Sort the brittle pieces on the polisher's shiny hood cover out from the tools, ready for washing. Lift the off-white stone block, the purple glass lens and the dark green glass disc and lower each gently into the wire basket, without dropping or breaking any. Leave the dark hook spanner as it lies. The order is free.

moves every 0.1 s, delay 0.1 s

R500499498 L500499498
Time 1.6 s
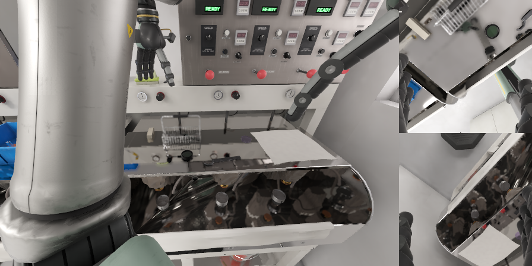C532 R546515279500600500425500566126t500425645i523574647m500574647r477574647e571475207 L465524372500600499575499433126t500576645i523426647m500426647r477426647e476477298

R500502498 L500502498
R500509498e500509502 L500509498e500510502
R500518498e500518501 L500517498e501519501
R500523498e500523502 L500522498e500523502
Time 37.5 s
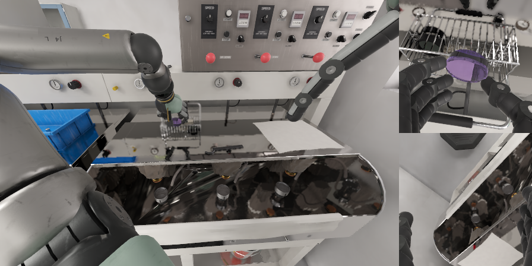C532 R547515279500600500425500566126t500425645i523574647m500574647r477574647e572475207 L476563381506579562400509499033t500528645i523470647m500478646r477477646e406500305

L499502510504502503500
L499503515506503504500
L499503518506504504500
L498504519506503504500t500493499i500510498r500501500
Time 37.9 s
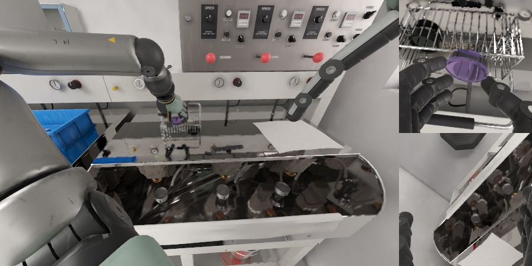C532 R547515279500600500425500566126t500425645i523574647m500574647r477574647e572475207 L476564386505575566400505502033t500528645i523470647m500478646r477477646e407501307

L498507514t500492498i500511498m500502499
L498510509500498499500t500494499i500509498m500501500r500500501
L498511504497495497500r500499500
L498511501495494496500
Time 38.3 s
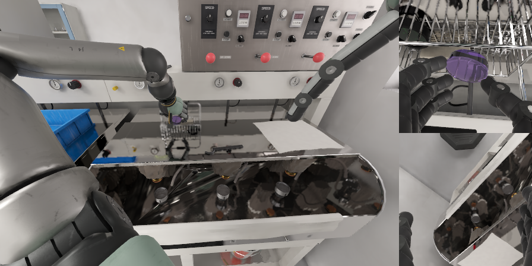C532 R547515279500600500425500566126t500425645i523574647m500574647r477574647e572475207 L475568393504573568400503502033t500528645i523470647m500478646r477477646e409503311

L498511499493493495500
L498510498492493494500
L498509498492494494500t500496499i500508498m500499500
L498508498493495494500t500495499
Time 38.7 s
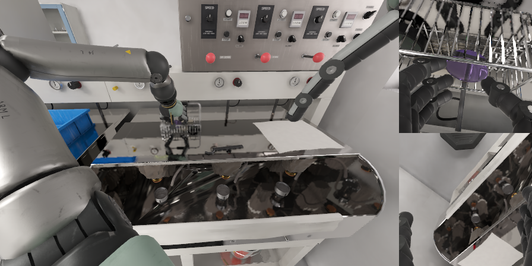C532 R547515279500600500425500566126t500425645i523574647m500574647r477574647e572475207 L474573394503579561401509493033t500528645i523470647m500478646r477477646e409504314

L499507498494496494500t500494498i500509498m500500499
L500506498496496495500t500493498m500501499r500501500
L500505499497497496500t500492498i500510498m500502500
L500504499498498497500t500493499i500508499
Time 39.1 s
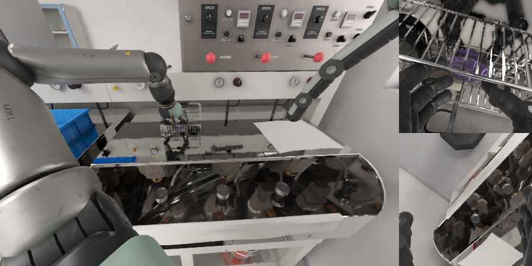C532 R547515279500600500425500566126t500425645i523574647m500574647r477574647e572475207 L474577393507584554403517484033t500528645i523470647m500477646r477477646e408508316

L500502498t500498500i500503500m500501500
Lt500501500i500499500m500499500r500499500
Lr500498500
Lt500502500m500499500
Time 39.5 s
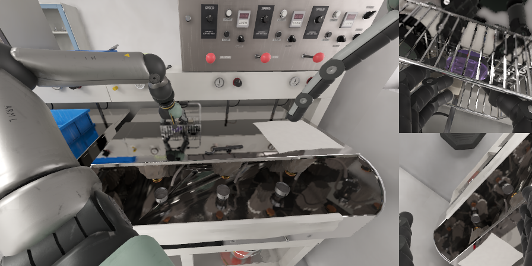C532 R547515279500600500425500566126t500425645i523574647m500574647r477574647e572475207 L474578394508585553403519483033t500528645i523469647m500477646r477478646e407509316

Lt500502500i500500499m500498500r500497500
Lt500505500i500498500m500496500r500496500
Lt500508500i500495500m500492500r500493500
Lt500508500r500493501
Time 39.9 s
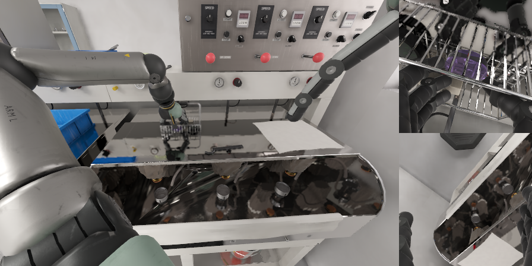C532 R547515279500600500425500566126t500425645i523574647m500574647r477574647e572475207 L474578394508585553403519483037t500530645i523467647m500474646r477474646e407509316

Lt500508500i500498500m500494500
L499499498501500501500t500507501i500501500
L499496498505500502500i500503500
L500492498510499503500t500505501r500499500
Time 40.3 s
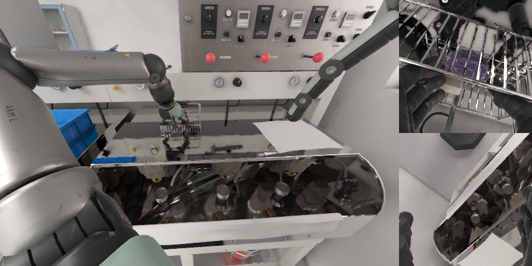C532 R547515279500600500425500566126t500425645i523574647m500574647r477574647e572475207 L474578394507584554403518483051t500536645i523464647m500468646r477468647e407508316

L501487497514499504500t500500501
L502483491513500504500t500497500
L502479480
L503477472499501500500
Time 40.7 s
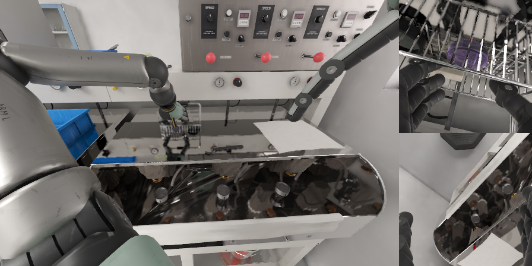C532 R547515278500600499425500566126t500425645i523574647m500574647r477574647e572475206 L474573392503574567402516485053t500538646i523466647m500467646r477467647e408505313

L503476467495502499500
L505476466494502499500t500502500i500497500m500496501r500496500
L507474463494502500500t500506500i500494500m500492501r500492500
L509473461493502501500t500510500i500490500m500490500r500490500
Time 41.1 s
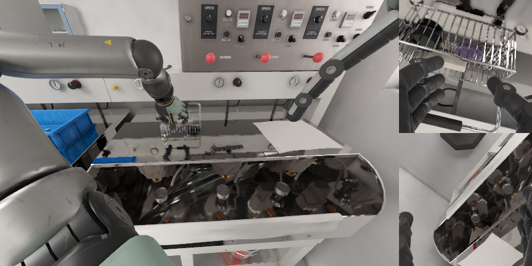C532 R547515279500600499425500566126t500425645i523574647m500574647r477574647e572475207 L475562378505578563402516487053t500536645i523465647m500466647r477466647e406500303

L512472459493503502500t500512500i500489500m500489500r500489500
L513471459493504503500i500491500m500491500r500491500
L512474463494503503500m500494500
L509478469495502502500
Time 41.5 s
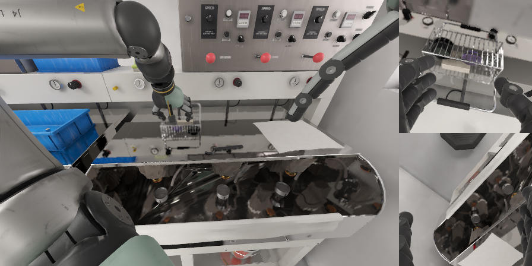C532 R547515279500600499425500566126t500425645i523574647m500574647r477574647e572475207 L479551361504583556401511490076t500547645i523454647m500454647r477454647e409492294

L506486479496502502500
L504492487
L502496494
L501498498499500500500
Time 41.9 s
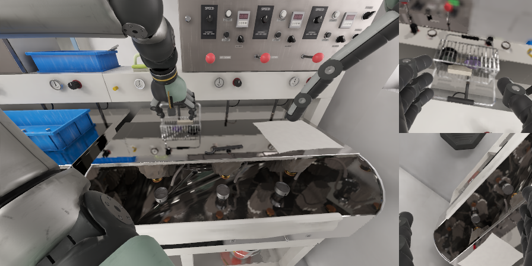C532 R547515279500600500425500566126t500425645i523574647m500574647r477574647e572475207 L481546354503585552401508492079t500549645i523453647m500452647r477452647e411489291

hold
hold
hold
hold
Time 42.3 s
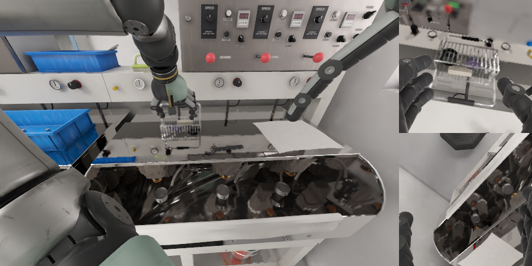C532 R547515279500600499425500566126t500425645i523574647m500574647r477574647e572475207 L482546354503586551401508491079t500549645i523453647m500452647r477452647e411489290

hold
hold
hold
hold
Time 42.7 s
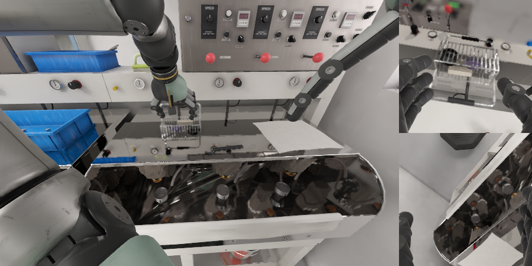C532 R547515279500600500425500566126t500425645i523574647m500574647r477574647e572475207 L482546354503586551401508491079t500549645i523453647m500452647r477452647e411489291

hold
hold
hold
hold
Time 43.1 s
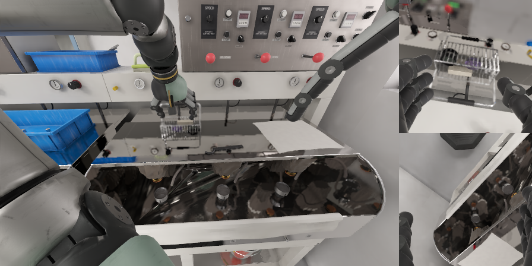C532 R547515279500600500425500566126t500425645i523574647m500574647r477574647e572475207 L482546354503586551401508491079t500549645i523453647m500452647r477452647e411489290

done
